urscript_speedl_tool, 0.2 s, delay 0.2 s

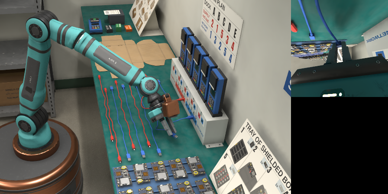R 148 1035 1220, 47 67 -57, 77 0 64, 14. Base. Camera 1098, 2 57 82, 100 -3 0

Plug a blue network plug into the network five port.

speedl(in_tool([0.002, 0.073, -0.014, -0.54, 0.01, -0.44]), a=5)
rq_move(255)
set_base([0.000, 0.000, 0.00])
